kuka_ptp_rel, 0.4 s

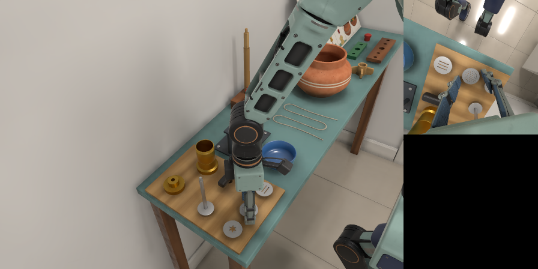R joints -16 29 8 126 -9 27 -8, 384 151 38, 0 -1 -100, -64 77 0, 60. Torso joints 292. Base. Camera 123 541 724, 52 -52 -67, -77 -63 -11

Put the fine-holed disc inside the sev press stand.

PTP_REL {A1 0.00, A2 0.15, A3 -0.03, A4 -0.10, A5 -0.04, A6 -0.02, A7 -0.01}
GRIP(40.4)
